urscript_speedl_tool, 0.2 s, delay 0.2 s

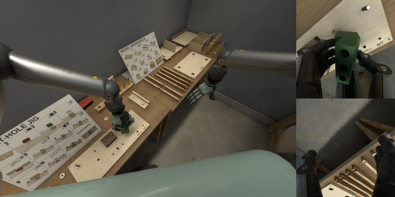R 353 614 450, 0 100 0, -99 0 -16, 126, tips 0 -75 145, 23 74 147, 0 74 147, -23 74 147. L -142 630 271, 0 100 0, 98 0 19, 38, tips 0 29 144, 23 -27 146, 0 -27 147, -23 -27 147. Base. Head -9 53. Camera 735, 0 80 59, 100 0 0

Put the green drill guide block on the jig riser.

speedl(in_tool([0.000, 0.000, 0.000, 0.00, 0.00, 0.00]), a=5) # right
rq_move(0) # right
set_thumb([0.000, 0.000, 0.000]) # right
set_index([0.000, 0.000, 0.000]) # right
set_middle([0.000, 0.000, 0.000]) # right
set_ring([0.000, 0.000, 0.000]) # right
speedl(in_tool([-0.046, -0.076, -0.013, 0.00, -0.01, 0.70]), a=5) # left
rq_move(207) # left
set_thumb([0.000, 0.000, 0.000]) # left
set_index([0.000, 0.000, 0.000]) # left
set_middle([0.000, 0.000, 0.000]) # left
set_ring([0.000, 0.000, 0.000]) # left
set_base([0.000, 0.000, 0.00])
set_head([0.00, 0.00])
